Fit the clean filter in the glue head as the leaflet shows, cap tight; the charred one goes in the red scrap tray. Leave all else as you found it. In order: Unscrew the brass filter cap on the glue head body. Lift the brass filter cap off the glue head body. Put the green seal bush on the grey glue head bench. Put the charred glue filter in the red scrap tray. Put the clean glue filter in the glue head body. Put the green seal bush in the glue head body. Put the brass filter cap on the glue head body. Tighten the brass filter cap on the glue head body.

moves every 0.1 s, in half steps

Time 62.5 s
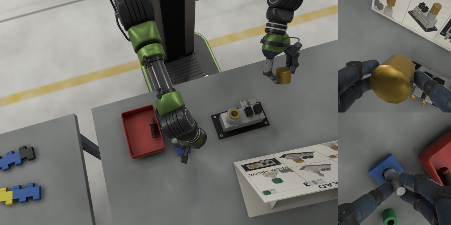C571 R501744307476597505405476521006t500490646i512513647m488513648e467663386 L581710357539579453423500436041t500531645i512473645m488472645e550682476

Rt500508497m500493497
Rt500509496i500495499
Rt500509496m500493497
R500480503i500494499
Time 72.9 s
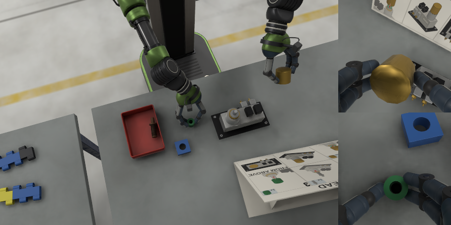C571 R507757332508583445401500484020t500481645i512519647m488518646e449681433 L581710357539579453423500436041t500531645i512473645m488472645e550682476

R501494502i500486495
R500486503
R508462501500498500500t500513495i500488496m500491497
R523430502500496500500t500510497i500490497m500493498
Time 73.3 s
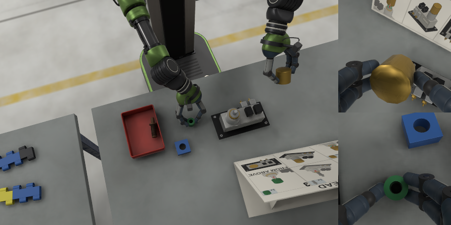C571 R508755332509583445401500484020t500482645i512519647m488518646e449682433 L581710357539579453423500436041t500531645i512473645m488472645e550682476

R540402500500492500500
R557386501500490500500
R569378501499486498500t500511496
R575376501499486498500
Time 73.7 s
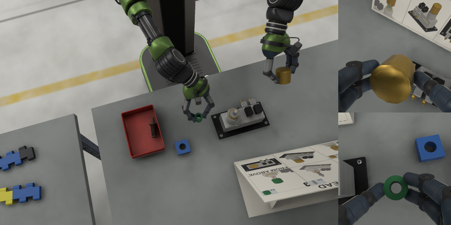C571 R516739332511583445402500479020t500481645i512519647m488518646e449681433 L581710357539579453423500436041t500531645i512473645m488472645e550682476

R581378501500484500500
R585382503500484500500
R594398501500482500500
R602426501502482499500
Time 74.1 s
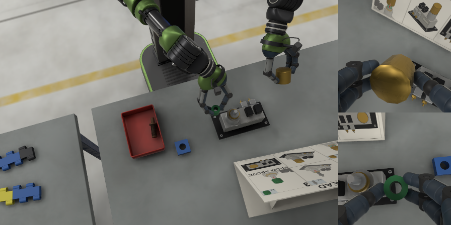C571 R530720332516583446404500471020t500481645i512519647m488518646e454681427 L581710357539579453423500436041t500531645i512473645m488472645e550682476

R598464502502482499500
R579502503502486499500
R551522503500490500500
R527524503
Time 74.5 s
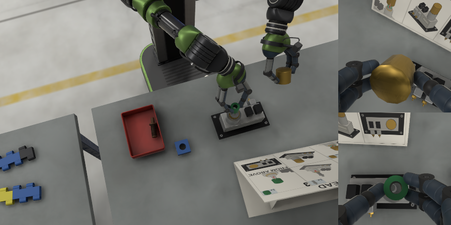C571 R543718332521583448407500463020t500481645i512519647m488518646e460679421 L581710357539579453423500436041t500531645i512473645m488472645e550682476

R510516502
hold
hold
hold
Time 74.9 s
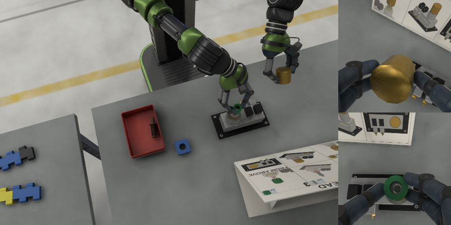C571 R545720332521583448408500462020t500481645i512519647m488518646e461679420 L581710357539579453423500436041t500531645i512473645m488472645e550682476

R497506503
R494512502
R495518504
R497518503
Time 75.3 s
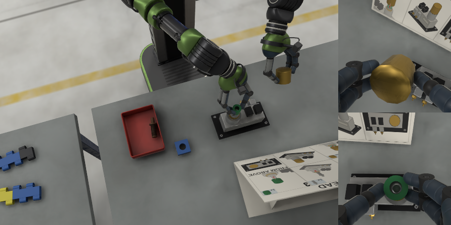C571 R545722332521583448408500462020t500481645i512519647m488518646e461679421 L581710357539579453423500436041t500531645i512473645m488472645e550682476

R497514503
R498506501
hold
hold
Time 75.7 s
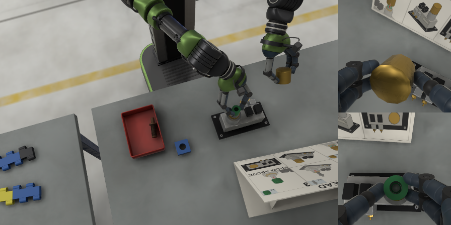C571 R544723332521583448408500462020t500481645i512519647m488518646e461679421 L581710357539579453423500436041t500531645i512473645m488472645e550682476

hold
R500508503
R497520503
R497526503
R497524503
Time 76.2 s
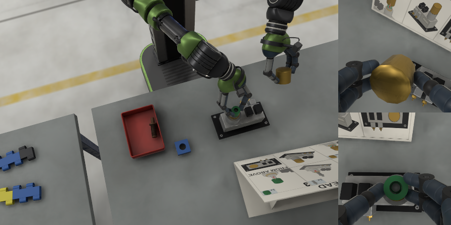C571 R544726332521583448408500462020t500481645i512519647m488518646e461679421 L581710357539579453423500436041t500531645i512473645m488472645e550682476

R498516501
hold
hold
Rt500512496i500489496m500491497 Li500523493m500525492
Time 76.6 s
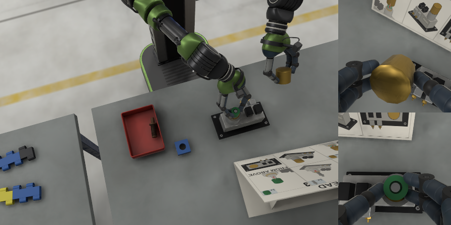C571 R544728332521583448408500462020t500481645i512519647m488518646e461679421 L581710357539579453423500436041t500531645i512473645m488472645e550682476

Rt500513495i500487496m500490496
Rt500515494i500486495m500488496
Rt500508497i500493498m500494498
Rt500499500i500501500m500500501
Rt500498500i500502500m500502500
Rt500497500i500503500m500503500
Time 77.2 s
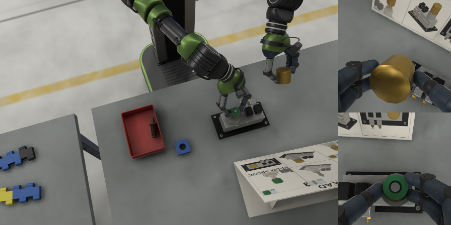C571 R544728332521583448408500462024t500479645i512521647m488519646e461679421 L581710357539579453423500436041t500530645i512473645m488472646e550682476

Rt500497500i500504500m500504500
Rt500492500i500507500m500508500
Rt500490500i500509500m500509500
Rm500508500
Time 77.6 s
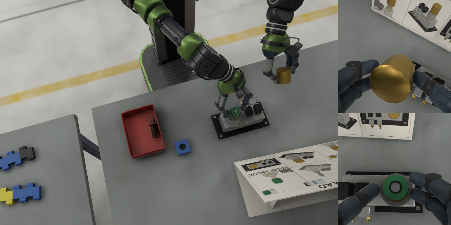C571 R544728332521583448408500462040t500471645i512528647m488528646e461679421 L581710357539579453423500436041t500530645i512473645m488472646e550682476

hold
hold
R498492504
R497480508
R495466515 L493498498501496502500
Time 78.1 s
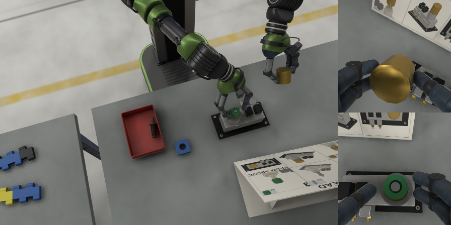C571 R544727332521583448408500462046t500468645i512531647m488531646e460679421 L581710357539579453423500436041t500530645i512473645m488472646e550682476

R491456521 L485498492505492503500
R478444533 L471498482512484508500
R457436551499502498500 L458500473519478513500
R434430568496506498500 L447500464523472514500
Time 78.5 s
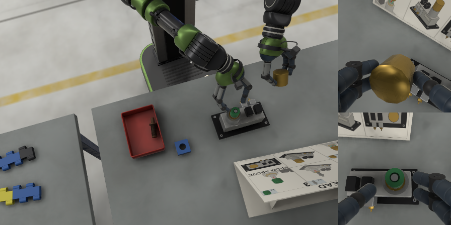C571 R542719337522583448408500462046t500468645i512531647m488531646e457680425 L578710354539583460427501431041t500530645i512472645m488472646e551682471

R415432582496508498500 L442502461526468517500
R405434588496510498500 L440500459526466517500
R399436591496510498500 L440500459526466517500
R397438592495510497500 L440500459529466518500
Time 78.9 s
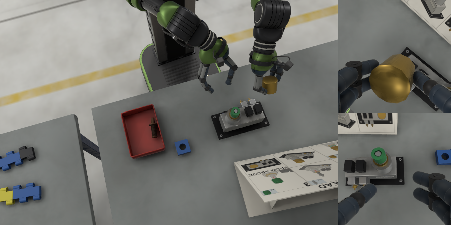C571 R527709350520581445406500466046t500468645i512531647m488531646e445682439 L569711348536591479441505420041t500530645i512472645m488472646e551680457

R397440592493510498500 L442500458529466518500
R406446587494510500500 L442500458529466518500
R420454572494510500500 L442500458526466517500
R443466553 L442502458527466519500
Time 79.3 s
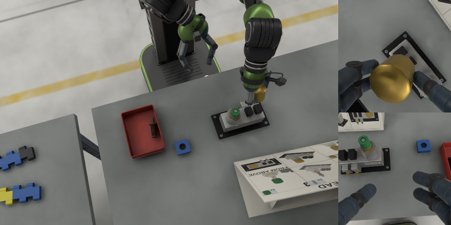C571 R512700363518579442404500471046t500468645i512531647m488531646e432679455 L559712341529596501456514411041t500530645i512472645m488472646e550675441

L442502458527466519500
R486490515 L445504458527466519500
L446506459526468517500
L454512466523472514500
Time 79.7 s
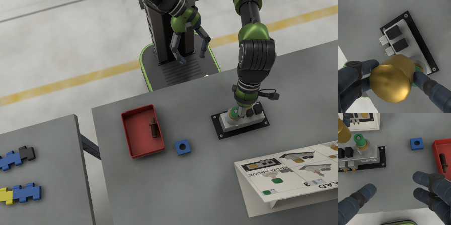C571 R508697366517579441404500473046t500468645i512531647m488531646e429678459 L550714334517597520471524407041t500530645i512472645m488472646e548667426

L461516473519476513500
L471518482512484508500
L482514492507490505500
L493508498
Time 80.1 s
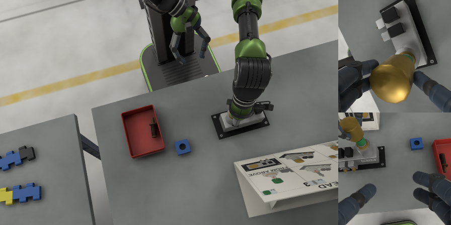C571 R508697366517579441404500473046t500468645i512531647m488531646e429678459 L545717331509595530480531407041t500530645i512472645m488472646e547660417

hold
L501500502
hold
hold
R500500503
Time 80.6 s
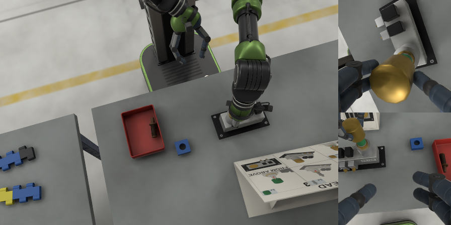C571 R508697366517579441404500473046t500468645i512531647m488531646e429678459 L544718330508595530481531407041t500530645i512472645m488472646e547660417

hold
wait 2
R501500504 L503496503
hold
hold
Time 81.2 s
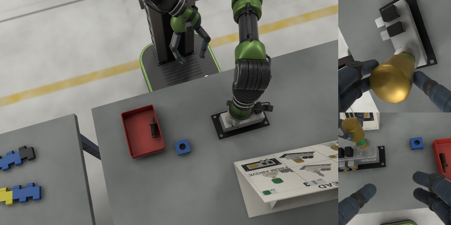C571 R508698367517579441404500473046t500468645i512531647m488531646e428677459 L545718330508595530481531407041t500530645i512472645m488472646e547660417

hold
L500508503
L500520503500500503500
L500530503
L503534503
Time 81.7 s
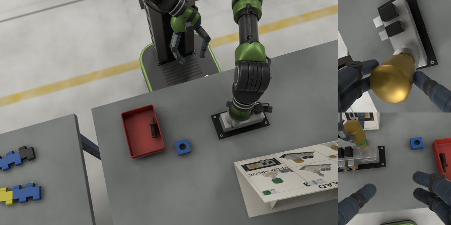C571 R508698367517579441404500473046t500468645i512531647m488531646e428677459 L545721331508595530480531407041t500530645i512472645m488472646e547660417

L501532502500500500500
L501528504
L500516503
L500508503
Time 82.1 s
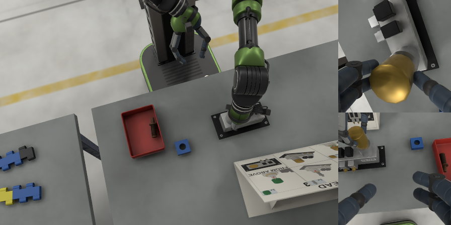C571 R508698367517579441404500473046t500468645i512531647m488531646e428677459 L545725331507595531480532407041t500530645i512472645m488472646e547660416

hold
hold
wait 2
L500498503
L500502503
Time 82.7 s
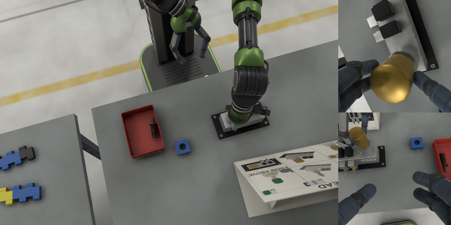C571 R508698367517579441404500473046t500468645i512531647m488531646e428677459 L545726330508595531480531407041t500530645i512472645m488472646e547660416

L500508503
L500510503
L500510503
hold
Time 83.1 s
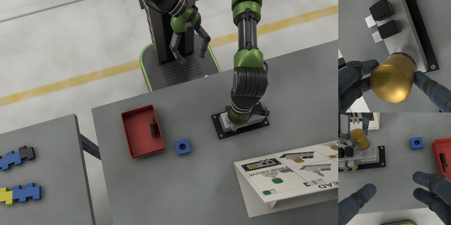C571 R508698367517579441404500473046t500468645i512531647m488531646e428677459 L545728330508595531480532407041t500530645i512472645m488472646e547659416

hold
hold
hold
L500502503500528500500
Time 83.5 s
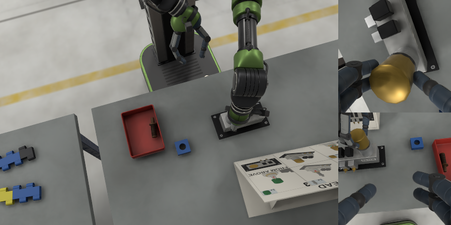C571 R508698367517579441404500473046t500468645i512531647m488531646e428677459 L545728330508595531480531407041t500530645i512472645m488472646e547659416

L498500504500558500500
L497500505500596500500
L497500505500624500500
L498500507500640500500
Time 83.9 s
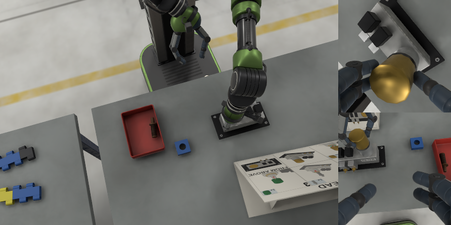C571 R508698367517579441404500473046t500468645i512531647m488531646e428678459 L544728330520595525444532424041t500530645i512472645m488472646e547660416

L498498507500648500500
L499498508500650503500
L499498508501652502500
L502498509501652502500
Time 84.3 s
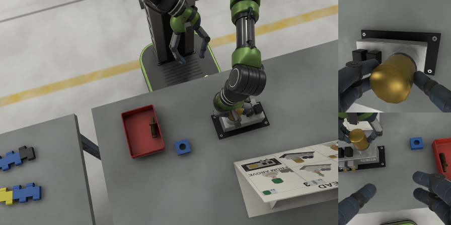C571 R507698367517579441404500473046t500468645i512531647m488531646e428678459 L544728331532595502406532489041t500530645i512473645m488472646e547661418

L504498507501652502500
L504498507501652502500
L505498506501650502500
L507498505500650500500
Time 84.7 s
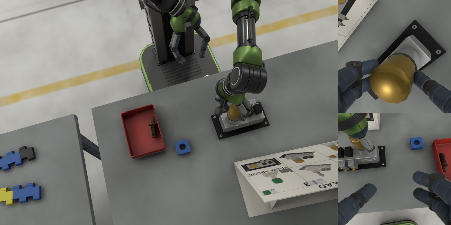C571 R508698367517579441404500473046t500468645i512531647m488531646e428678459 L544728331523595478429532562041t500531645i512473645m488472646e547662419

L507498505502650499500
L508498503502650499500
L508498501502652499500
L508498501502652499500
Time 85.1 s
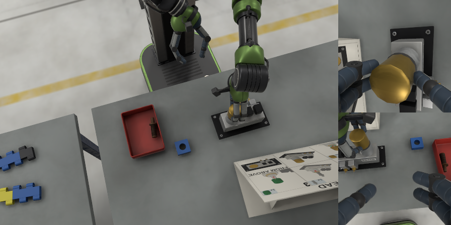C571 R508698367517579441404500473046t500468645i512531647m488531646e429678459 L544728332499595468498532595041t500531645i512473645m488472646e548662419

L507498499500652497500
L506498498500650497500
L506498498500650497500
L505496496499652498500
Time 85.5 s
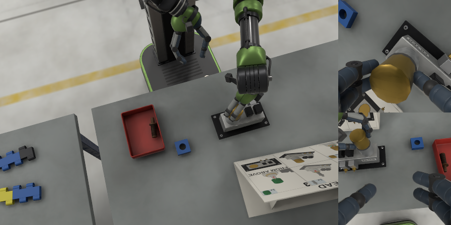C571 R508698367517579441404500473046t500468645i512531647m488531646e429678459 L545728332478595477561532572041t500530645i512473645m488472646e548661418

L503498495499652498500
L502498496499652498500
L500496494499652498500
L499496496499652498500
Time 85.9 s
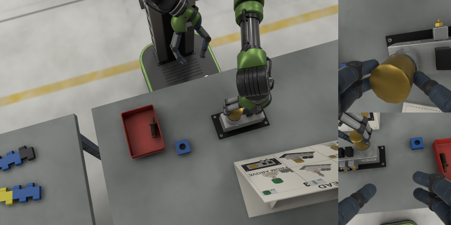C571 R508698367517579441404500473046t500468645i512531647m488531646e429678459 L545728331467595501595532504041t500530645i512473645m488472646e548660416

L496494495497652500500
L496492495497652500500
L495490497496648501500
L496488498496632501500
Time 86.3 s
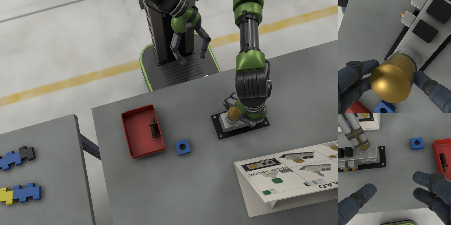C571 R508698366517579441404500473046t500468645i512531647m488531646e428677459 L545728331481594527559533426041t500531645i512473646m488472646e548659415

L496486498496610501500
L497486500497574500500
hold
R501498504
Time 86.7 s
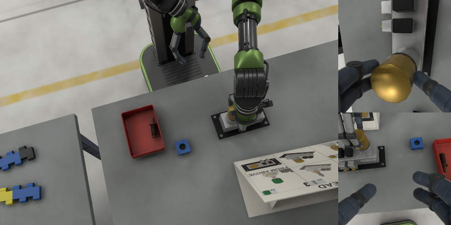C571 R508698366517579441404500473046t500468645i512531647m488531646e428677460 L545728331496595532517532407041t500531645i512473646m488472646e547660416

hold
hold
hold
L500488503t500481495i500512497m500513497
Lt500501500i500501500m500501500
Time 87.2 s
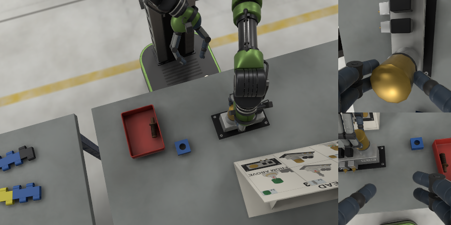C571 R508698366517579441404500473046t500468645i512531647m488531646e428677459 L545728331497595532515532406042t500531645i512473646m488472646e547660416

Lt500501500i500499500m500499500
Lt500502500i500497500m500497500
Lt500502500i500496500m500496500
Lt500504500i500493500m500493500
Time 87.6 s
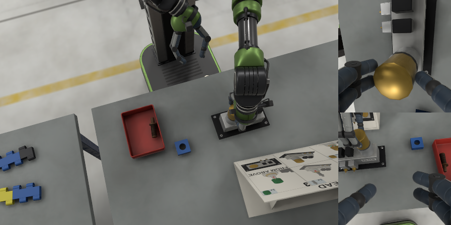C571 R508698367517579441404500473046t500468645i512531647m488531646e428677459 L545727331497595531515531406048t500535645i512470646m488469646e547660416

Lt500505500i500494500
Lt500502500i500495500
hold
hold
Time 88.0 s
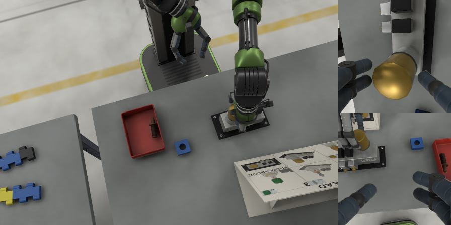C571 R508698367517579441404500473046t500468645i512531647m488531646e429678459 L545727331496595531515531406057t500538645i512464646m488464646e547659416

L501502502504486502500
L502508499510460505500i500499501
L504510499511424506500
L506508500508392506500
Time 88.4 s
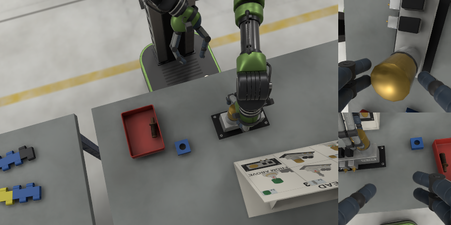C571 R508698367517579441404500473046t500468645i512531647m488531646e429678459 L545728331489593534531536412058t500538645i512463647m488464646e548657413

L507504505503368503500
L508500506501356502500
L506498510500352500500
L505498509500350500500
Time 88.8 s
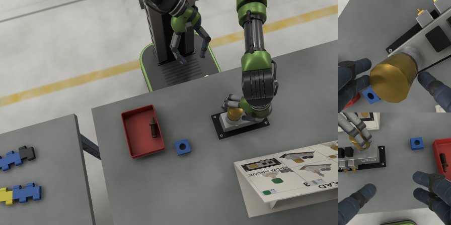C571 R508698367517579441404500473046t500468645i512531647m488531646e428678459 L545728331465592514586538465058t500538645i512463647m488464646e549658415

L504498510500350497500
L502498509502350499500
L499500508502350499500
L498500510502350499500
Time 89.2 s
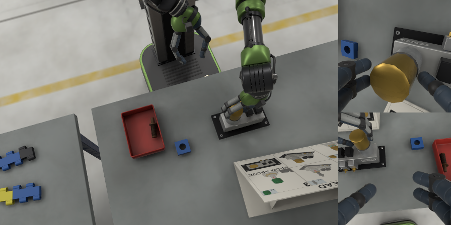C571 R508698367517579441404500473046t500468645i512531647m488531646e429678459 L545729331466593483583538540058t500538645i512463647m488464646e550662419

L497500508502350499500
L497498508502350499500
L494498508500350500500
L494498505500350500500
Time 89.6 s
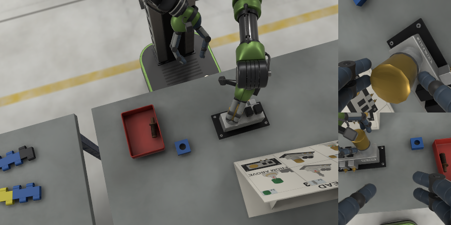C571 R508698367517579441404500473046t500468645i512531647m488531646e429678459 L544728332490593464526538589058t500538645i512463647m488464646e548664422

L494498505501350502500
L494498502501350502500
L494498502501350502500
L493498501501350502500
